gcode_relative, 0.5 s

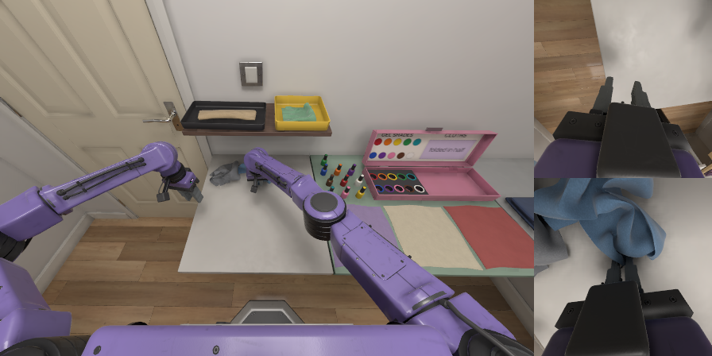R 654 39 17, 25 0 -97, 6 -100 1, 12. L 496 268 131, 0 -14 -99, -25 -96 14, 35. Base. Head 0 50. Camera 127 1 679, 64 0 -77, 0 -100 0

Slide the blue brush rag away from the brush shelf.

T1 G91 G1 X0.4 Y0.0 Z-0.1 A0.0 B0.0 C0.0 S7.7
